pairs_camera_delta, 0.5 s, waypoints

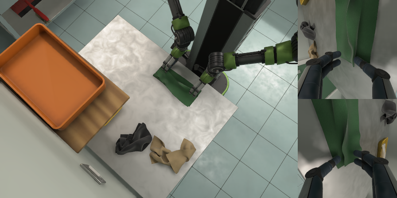R 99 -165 1389, -46 67 58, -53 32 -79, 30, tips 0 -25 146, 12 23 147, -12 23 147. L 237 -36 1349, -47 67 58, 53 -32 79, 31, tips 0 24 145, 12 -23 147, -12 -23 147. Base. Camera 2141, 0 -28 -96

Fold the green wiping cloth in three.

R: position x=+4 y=-5 z=-4 grip=-1 thumb thumb_x=+0 thumb_y=+0 thumb_z=+0 index index_x=+0 index_y=+1 index_z=+1 middle middle_x=+0 middle_y=-1 middle_z=+0 | L: position x=+3 y=-5 z=-3 grip=-1 thumb thumb_x=+0 thumb_y=+0 thumb_z=+0 index index_x=+0 index_y=+0 index_z=+0 middle middle_x=+0 middle_y=+1 middle_z=+0 | base forward=+0 left=+0 turn_left=+0.0
